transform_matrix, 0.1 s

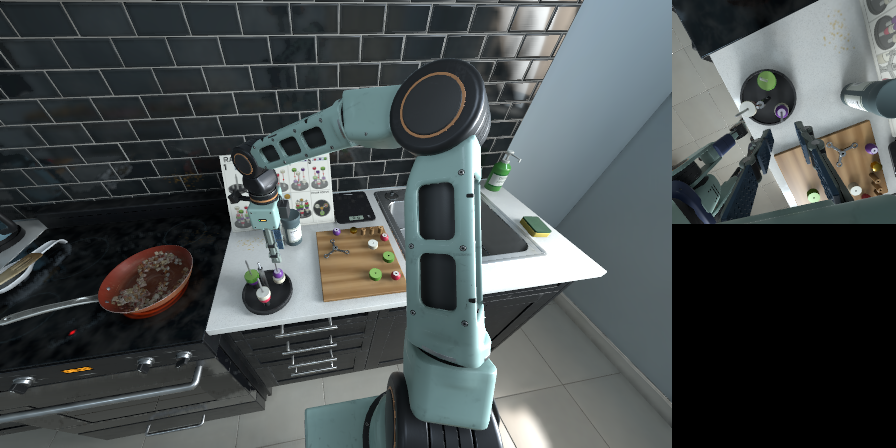R 467 223 173, 1 0 -100, 99 -13 1, 39. Base. Camera 3 124 670, 74 -11 -67, -14 -99 0
matrix: 0.134 0.991 0.007 0.467 0.991 -0.134 0.004 0.223 0.005 0.007 -1.000 0.173; gripper: 0.039
base: 0.000 0.000 0.000

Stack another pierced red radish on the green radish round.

matrix: 0.134 0.991 0.001 0.461 0.991 -0.134 0.003 0.171 0.003 0.001 -1.000 0.185; gripper: 0.040
